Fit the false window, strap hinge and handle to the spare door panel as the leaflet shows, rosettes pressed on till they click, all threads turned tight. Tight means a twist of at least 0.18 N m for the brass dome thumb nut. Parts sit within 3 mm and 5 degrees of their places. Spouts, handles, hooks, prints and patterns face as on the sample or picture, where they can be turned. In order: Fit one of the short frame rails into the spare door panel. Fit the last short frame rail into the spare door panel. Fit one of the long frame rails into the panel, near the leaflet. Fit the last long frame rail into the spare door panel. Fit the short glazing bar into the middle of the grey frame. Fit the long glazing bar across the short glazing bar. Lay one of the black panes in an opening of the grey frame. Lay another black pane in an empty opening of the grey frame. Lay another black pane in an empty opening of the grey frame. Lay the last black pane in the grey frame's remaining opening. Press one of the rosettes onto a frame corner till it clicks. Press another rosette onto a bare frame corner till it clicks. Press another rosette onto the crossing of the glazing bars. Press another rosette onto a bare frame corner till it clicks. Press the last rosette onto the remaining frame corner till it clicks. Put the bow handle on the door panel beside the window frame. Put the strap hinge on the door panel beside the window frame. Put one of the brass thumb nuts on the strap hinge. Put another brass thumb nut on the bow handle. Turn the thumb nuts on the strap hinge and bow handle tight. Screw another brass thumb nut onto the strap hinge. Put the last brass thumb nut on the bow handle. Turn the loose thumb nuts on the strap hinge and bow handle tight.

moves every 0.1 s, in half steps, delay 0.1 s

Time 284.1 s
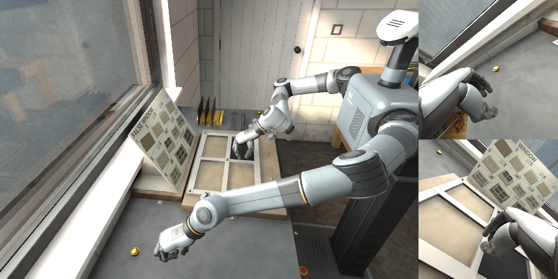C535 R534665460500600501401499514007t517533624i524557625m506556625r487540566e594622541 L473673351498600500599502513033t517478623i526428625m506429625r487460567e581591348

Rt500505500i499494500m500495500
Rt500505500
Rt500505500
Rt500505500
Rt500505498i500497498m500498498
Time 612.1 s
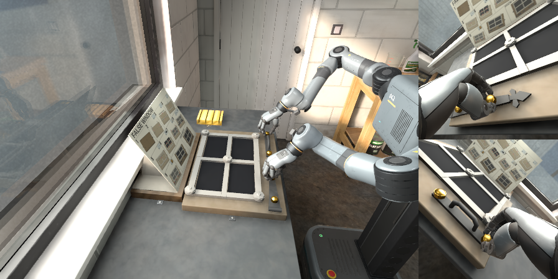C535 R574672517499600501401499514016t517532623i525563624m506565624r487540561e665593567 L564673434500600500600500504016t517470623i525436624m506439624r487460560e613598351

R499500501500606500500t503525490r500501497 L500500500500606500500t502477492i499511497r500499498
R499500504501602499500t503524491i499488496m500485494e427528467 L499500501500602500500t502479493i499511497m500508496r500499498
R500500503501594499500t503523491i499489496m500486494r500501498 L501500501501596499500t502480494i499510497
R502500504501576499500t503522492i499490497m500487495r500501499 L501500501501578499500t502481494m500508497r500499499e503452503
R502500504501554499500t502521493r500501499 L500500503500554500500
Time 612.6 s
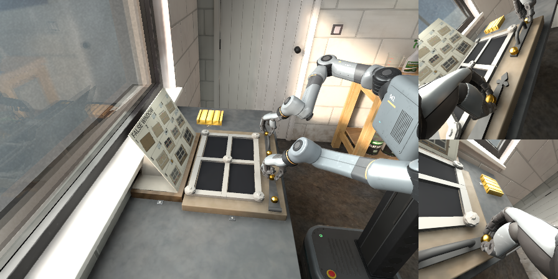C535 R574672517500600501449499586016t517531623i525563624m506564624r487541557e648601559 L564673434500600500565500424016t517470623i525436624m506438624r487458557e619588343

R503500503501530499500t502520493i499491497m500488495r500501499 L500498503500530500500m500508497r500499499
R503500503501512499500r500501499 L501498501500512500500
Rt501519493
R503498503500500500500m500489496
Lt501486496i499507498m500505498
Rt502521493m500488495
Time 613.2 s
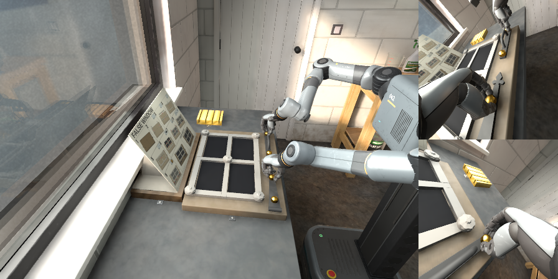C535 R574672517500600502462499593016t517531623i525563624m506564625r486543556e645603556 L564673434500600500554500416017t517470623i525436624m506438624r486457556e618584345

R503500503500498500500t501515495i499493498m500491496 Lt501490498i500505499m500504499
R503500503500496500500t500504499i500498499m500497499 L501498501500498500500t500497500i500502500m500501500
R503500503500492500500t500499500i500501500m500501500 L501500501500492500500t500500499i500499500m500499500
R503500503500478500500t500499500i500502500m500502500 L501500501500478500500t500501500i500499500
R504500501500458500500t500499500i500502500m500502500 L503500500500460500500i500498500m500498500
R503500503500430500500t499498500i500502500m500503500 L501500501500434500500t500501500i500497500m500498500
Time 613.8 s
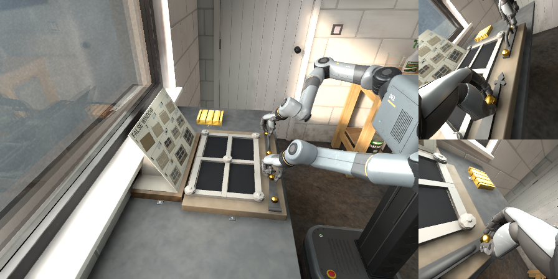C535 R574672517500600502447498585021t518528623i525566624m506566625r486543556e648601559 L564673434501600500567499426021t516473624i525434625m506436625r486457556e619588343

R503500503497408500500t499497500i500503500m500503500e569464540 L500500500500410500500t500503500i500496500m500497500e491542508
R503500500497396500500 L500500503500400503500m500497499
R503498500499392501500t500499500 L500498503500396503500i500499500r500501502e461532546
R503500500499392501500t500499500r500499504 L499500501500394500500m500498500r500501505
R501498499499396501500r500499505 L497500500500398500500r500502508e459528570
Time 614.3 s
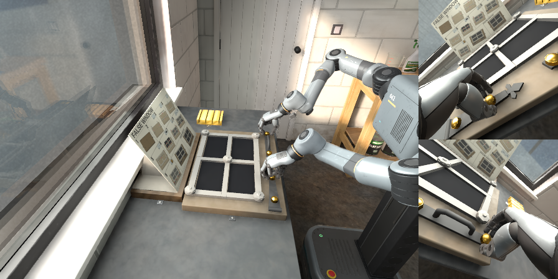C535 R574672517500600501400500508026t517526623i525568624m506569625r486542557e666593567 L564673434500600501599500510028t516476624i526431625m506432624r487458558e612599352

R500498500497414503500r500499505e516460501 L500502500499416499500
R500496500497434503500r500499505 L500500500497436500500r500501505
R500496500500442503500r500499505 L501500499497444500500r500500503
R501498501500446503500r500499504 L501500499499448499500
R499498501499454501500 L500500500500456500500e489512533
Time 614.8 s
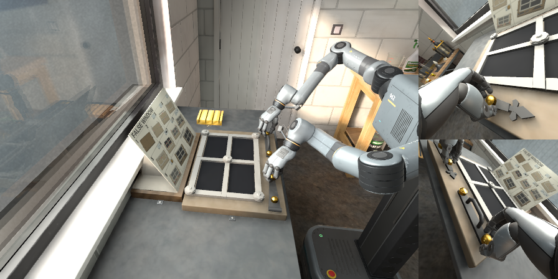C535 R574672517499600500416499445027t517525623i525568624m506569625r487541565e666584566 L564673434500600500573500568028t516476624i526431625m506431624r487460566e606605366

R500498500500464500500r500500501 L500502500500466500500r500500501
R501498499500480500500r500500501 L500500500499482499500
L500498500499494499500
hold
R501500499
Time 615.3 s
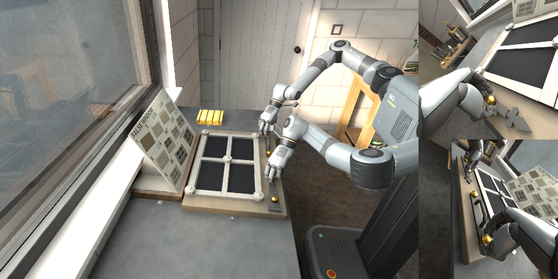C535 R574672517498600499427498432027t517525623i525568624m506569625r487540567e664583565 L564673434500600500561500580028t516476624i526431625m506431624r487460567e605606369

Rt499503500i500498500m500497500 Lt500496500i500503500m500503500
R500500500500502500500t499504500i500496500m500495500 L500500500500502500500t500494500i500505500m500505500
R500500500500504500500t500504500m500495500 L500500500500504500500
R501500499500508500500t500504500i500496500m500495500 L501500499500508500500t500498500i500505500m500505500
R501500499500512500500t500499500i500499500m500499500 L501500499500512500500t501490498i500504499m500503499r500500499
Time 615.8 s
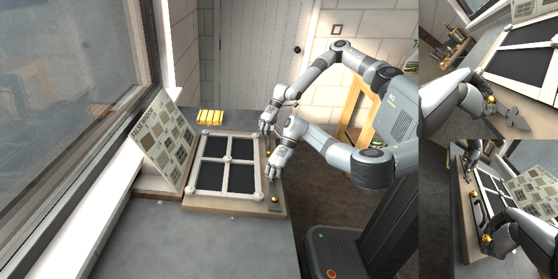C535 R574672517498600500424499435020t517528624i525565624m506564625r487540567e665583566 L564673434500600500563500577020t516472624i525435625m506436625r487460567e605606369

R500500500501520499500t501512497i500495499m500494498r500500499 L501500499500520500500t503478493i499509497m500508496r500500497
R500500500501530499500t503524492i499490497m500489495r500500497 L500500500500530500500t503470488i499513495m500511494
R501500499500542500500t504532487i499486495m500485493 L500500500500542500500t503474490i499511496m500510495r500500497e510480468
R501500499500552500500t504530488i499486495r500500497e519532512 L499498499501554501500i499513496m500511496r500500497
R501500499500558500500i499485495m500484493r500500497 L499498499501558501500r500500497
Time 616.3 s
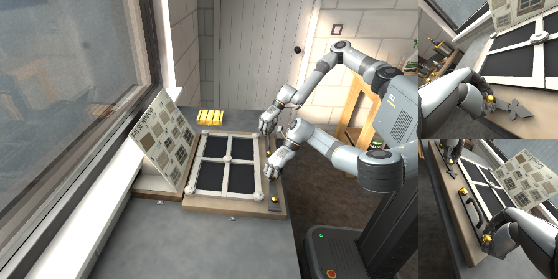C535 R574672517499600501407500463016t515531623i525564624m506563624r487540564e668587567 L564673434500600500585500552016t516469623i525436624m506437624r487460563e607602362

R501500499500570500500t505527489m500485493r500500497 L499498499500568500500t503476491r500500497
R499500499500590500500t505525491i499486496m500486494r500500497 L499500499500588500500t503477492i499512496r500500497
R499500499500602500500t505523491i499487496m500487494r500500497 L499500499500602500500t502479493i499511497m500509497e541470430
R499500499500606500500t504522492i499488496m500488495e438530479 L499500499500606500500t502480494i499510497r500499497
R499500499501602499500t503520493m500489495r500501497 L499500499500602500500t502482494i499509497m500508497
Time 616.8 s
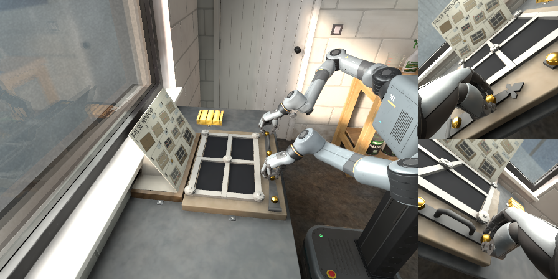C535 R574672517499600501410499544016t516531623i525564624m506563624r487540559e660596565 L564673434500600499596499472016t516470623i525437625m506437624r487459559e616595346

R499500501501598499500t503519494i499489497m500489496 L501500499501598499500t502483495i499508497m500507497
R500500500501586499500t503519494i499490497m500490496 L501500499501586499500t502485496i499507498r500499499e508452497
R501500501501564499500t503519494r500501499 L500500500503564500500t502485495
R501500501501540499500t503518494m500491496r500502499e471510479 L500498500501540501500t502483495i499509498m500508497r500499499
R501500501501520499500i499491497 L500498500500520500500t502482494i499509497
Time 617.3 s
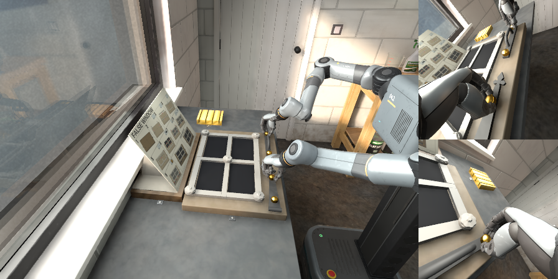C535 R574672517499600501459499591017t517530623i525564624m506562624r486542557e646602557 L564673434500600500556500417017t517470623i525436625m506437624r487458557e618585344

Li499510497
Rt503521493i499490497m500491496
hold
Rt503522493i499489497m500490496
hold
L501498501
Rt502521493
hold
Rt502519494i499490497m500491496
hold
Rt502517495i499491497m500492497 Lt501484495i499509497
R501500501499498499500t501508498i500496499m500496499 L501498501500498500500t500493498i500504499m500503499
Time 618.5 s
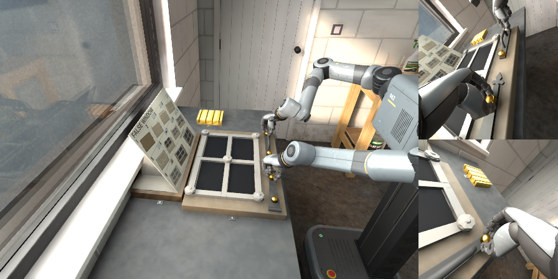C535 R574672517500600502461498592017t517530623i525564624m506562624r486543556e645602556 L564673434500600500554500416017t517470623i525436625m506437624r486458556e618584345

R501500501499496499500t500499500i500501500m500501500 L501498501500496500500t500501500i500499500m500499500
R503500500500486500500 L501498501500484500500
R503500500500468500500t500499500i500502500m500502500 L501498501500470500500t500501500i500498500m500498500
R501500501500442500500t500498500i500502500m500502500 L503500500500444500500t501501500i500498500m500498500
R501500499499418501500t500496500i500503500m500504500e559470536 L500500500500416500500t501503500i500496500m500496500
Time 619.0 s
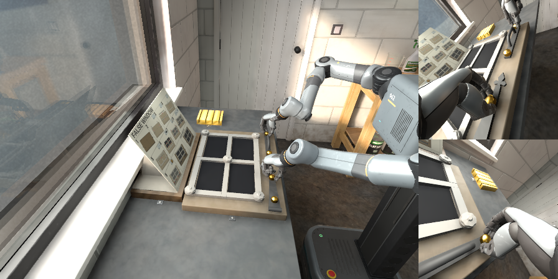C535 R574672517500600502439499579021t517528624i525567625m506564625r486543556e650600560 L564673434500600499573499432022t516472624i525434625m506434624r486458556e619589343

R501498499499402501500i500503500 L499500501500400500500i500496500e481540515
R500498500499396501500t500498500i500501500 L499500501501396501500t500503500m500498500r500500501
R501500501499394501500m500502500r500499502 L499500501499396501500i500499500r500501505e459528557
R501498501499394501500r500498506 L500500500500396500500r500500506
R500498500499408501500r500497506e527462506 L500500500500408500500r500501505
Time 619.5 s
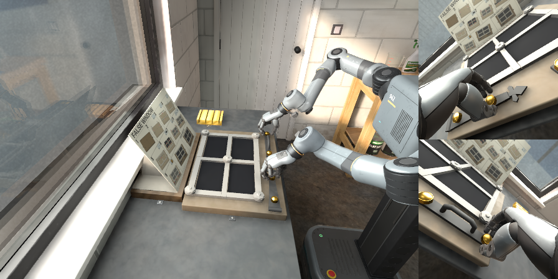C535 R575672517500600502400500494028t517525624i526569625m506569625r487542558e667591568 L564672434500600501598500522028t517476624i526430625m506431625r487458560e611599354

R499498499497430503500r500499505 L501504501499430499500r500501505
R497496500499442501500r500499504 L500502500499442499500r500501504e477510552
R499498501500446500500r500500504 L501500499499446499500r500501504
R499498501500452500500 L500500500499452499500
R500500500500460500500r500500502 L501502501499460499500
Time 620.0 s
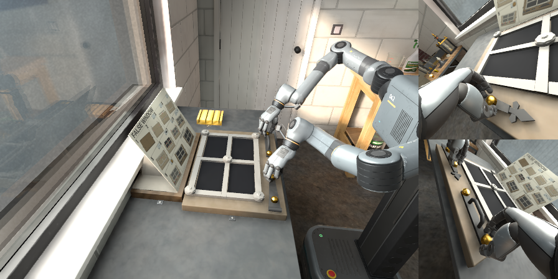C535 R574672517499600500419499441028t517524624i525569625m506569625r487540566e666584566 L564673434500600500570500572028t517476624i526430625m506431625r487460566e605604367

R501500499500474500500e487490494 L501500501499474499500
L500500500
R501498499500498500500
hold
Rt500501500i500499500m500499500 Lt500499500i500501500m500501500
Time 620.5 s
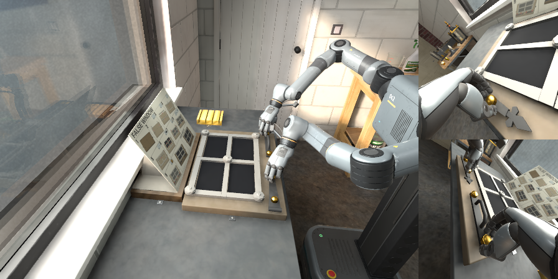C535 R574672517498600500426499432028t517524624i525569625m506569625r487540567e664583565 L564673434501600500561500579028t517476624i526430625m506431625r487460567e605606369

Rt500505500i500495500m500495500 Lt500495500i499505500m500505500
R500500500500504500500 L500500500500504500500
R500500500500506500500t500505500i500495500m500495500 L500498500500506500500t500495500i499505500m500505500
R500500500500508500500t500501500i500497500m500499500 L501498499501508501500t500499500m500501500
R501500501500516500500t501508498i500496499m500495498r500500499 L501500499500516500500t501487496i499507498m500505498r500500498
R501500501500526500500t502521493i499491497m500490495r500500497 L500500500500526500500t503475491i499513496m500511495r500500497
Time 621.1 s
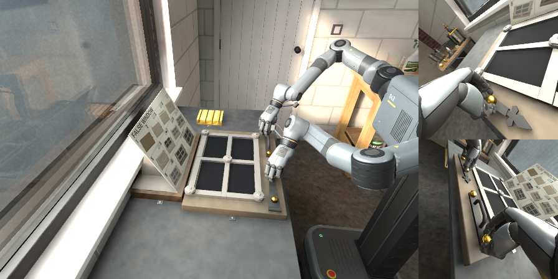C535 R574672517498600500423499437020t517528624i525564625m506565625r487540567e665582565 L564673434500600500565500576020t517472624i525435625m506436625r487460567e605605367

R501500499500538500500t503528489i499487495m500486493 L500500500500538500500t503472489i499515495m500512495
R501500499499548499500t503526490r500500497e519532512 L500498500500550500500t503473490i499516495m500512495r500500497e512480463
R501500499499554499500i499486495m500486494r500500497 L500498500500554500500t503474490i499515495m500511495r500500497
R500498500500562500500r500500497 L500498500501560501500t503475491m500510496
R500500500500578500500r500500497 L500498500501576501500t503477492i499513496m500509496r500500497
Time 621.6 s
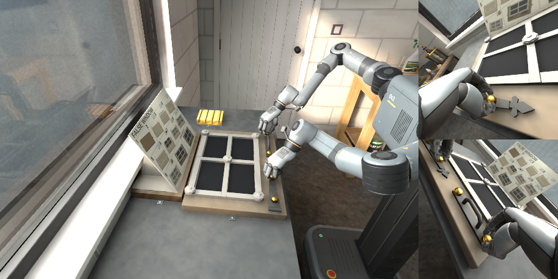C535 R574672517499600500403499474015t516531623i525563624m506564624r487540562e668589568 L564673434500600499591500542016t517470623i525436625m506439624r487460562e609601357

R500500500500596500500t504523491i499487496m500487495r500500497 L500500500500594500500t502480493i499512496m500508497e536470433
R500498500501604499500t504522492i499488496 L500500500500602500500t502482494i499511496m500507497r500500497
R499500501501606499500t504521493m500488495r500501498 L501500501500604500500t502483495i499510497m500506498e538466448
R500500503501600499500t503519493i499488496r500501498 L501500501500600500500t502484495i499509497r500499498
R500498503501594499500t502518494i499490497m500490496 L501500501501594499500
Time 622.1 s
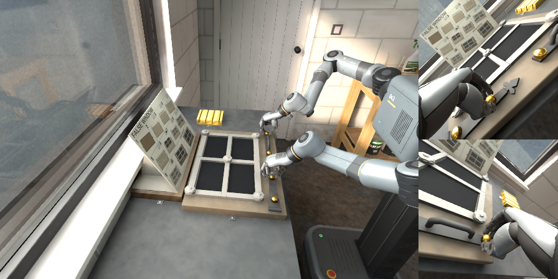C535 R574672517499600501421499561016t517531623i525563624m506564624r487541558e654598562 L564673434500600499589500454016t517470623i525436625m506438624r487460558e618592343

R501498501501576499500r500501499e443522465 L501500501501576499500r500499499
R503498503501552499500 L501498501500552500500t502483495i499511497r500499499
R503498503501528499500r500501499 L501498501500528500500t502481494m500507497r500499499
R503498500 Lr500499499
L503498500500502500500
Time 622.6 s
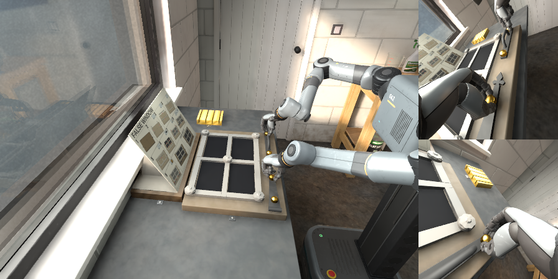C535 R574672517500600501461499592016t517531623i525563624m506563624r486542557e645602556 L564673434500600500554500416016t517470623i525436625m506439624r487458557e618584345

Lt502482494
hold
R504498501500500500500
hold
hold
L504498501
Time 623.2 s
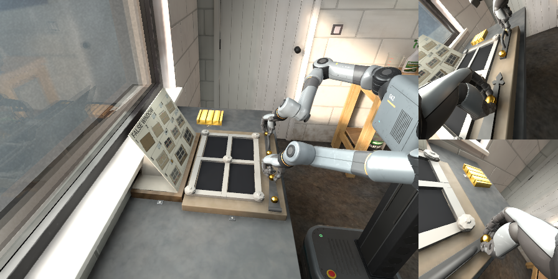C535 R574672517500600502462498593016t517531623i525563624m506563624r486542556e645602556 L564673434500600500554500416016t517470623i525436625m506439624r486457556e618584344

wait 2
R504498501500496500500t501512497i499493498m500494498 L504498501500498500500t501489497i499507498m500504498
R503500503500492500500t500503500i500498500m500498500 L504498501500494500500t500497500i500502500m500501500
R504500501500480500500t500499500i500501500m500501500 L504498501499480501500t500501500i500499500m500499500
R504500501499460499500t500499500i500502500m500502500 L504500501500462500500t500501500i500499500m500499500
R504500501499432499500t499499499i500502499m500502499e547474531 L504500501500436500500t501502500i500498500m500499500e501536493
